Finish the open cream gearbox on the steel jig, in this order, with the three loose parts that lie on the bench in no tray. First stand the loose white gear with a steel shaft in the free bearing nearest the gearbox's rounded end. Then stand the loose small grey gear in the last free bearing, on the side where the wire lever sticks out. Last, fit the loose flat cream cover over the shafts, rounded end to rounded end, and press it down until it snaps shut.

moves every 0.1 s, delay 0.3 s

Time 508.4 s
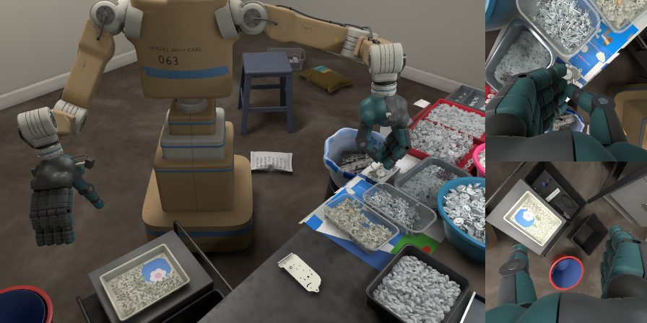C539 R392692425522591465476471407156t500404681i543593684m514593684r486593684l457593684e360671518 L600663457513597481401515508000t500509677i543491682m514491682r486491682l457491682e598621551

L500503502499504500500
L500502502
L499501501
L499500502
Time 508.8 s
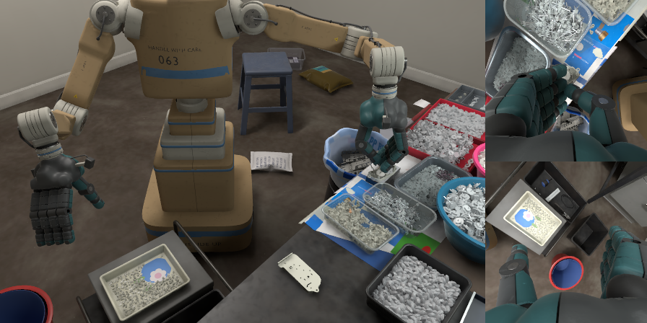C539 R392692425522591465476471407156t500404681i543593684m514593684r486593684l457593684e360671518 L600666457510597479403515521000t500509677i543491682m514491682r486491682l457491682e598621553

L499499502
hold
hold
hold
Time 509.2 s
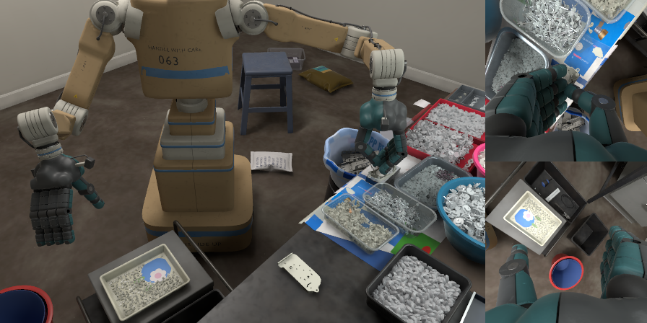C539 R392692425522591465476471407156t500404681i543593684m514593684r486593684l457593684e360671518 L600668457510597479404515523000t500509677i543491682m514491682r486491682l457491682e598621553

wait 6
L500499502
hold
hold
hold
hold
L499499502
